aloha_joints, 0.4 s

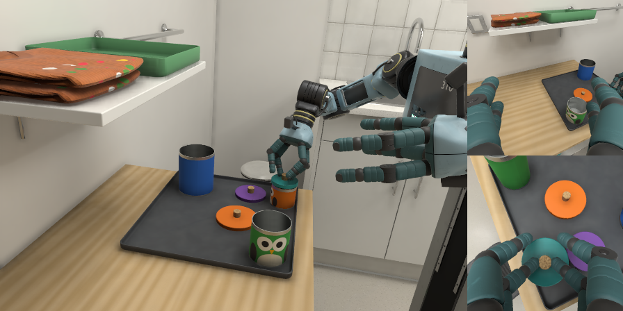R joints 30 51 -42 135 -124 77 -78, 409 -95 104, 33 43 -84, 78 -62 0, 30, tips 19 -23 131, 19 23 131, -19 15 130, -19 -15 130. L joints -15 42 54 138 98 -71 70, 412 313 337, 79 -55 -27, -58 -81 -5, 112, tips 19 66 131, 19 -66 131, -19 -66 131, -19 66 131. Torso joints 643. Base. Camera 612 739 499, -8 -92 -39, -100 6 6
[-0.268, 0.734, 0.945, 2.406, 1.702, -1.231, 1.218, 1.00, 0.019, 0.066, 0.131, 0.019, -0.066, 0.131, -0.019, -0.066, 0.131, -0.019, 0.066, 0.131, 0.530, 0.897, -0.728, 2.354, -2.160, 1.346, -1.367, 0.27, 0.019, -0.023, 0.131, 0.019, 0.023, 0.131, -0.019, 0.015, 0.130, -0.019, -0.015, 0.130, 0.643, 0.000, 0.000, 0.000]

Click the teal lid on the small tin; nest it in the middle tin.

[-0.268, 0.735, 0.944, 2.406, 1.700, -1.230, 1.220, 1.00, 0.019, 0.066, 0.131, 0.019, -0.066, 0.131, -0.019, -0.066, 0.131, -0.019, 0.066, 0.131, 0.496, 0.916, -0.740, 2.351, -2.182, 1.308, -1.380, 0.26, 0.019, -0.023, 0.131, 0.019, 0.023, 0.132, -0.019, 0.003, 0.125, -0.019, -0.003, 0.125, 0.643, 0.000, 0.000, 0.000]
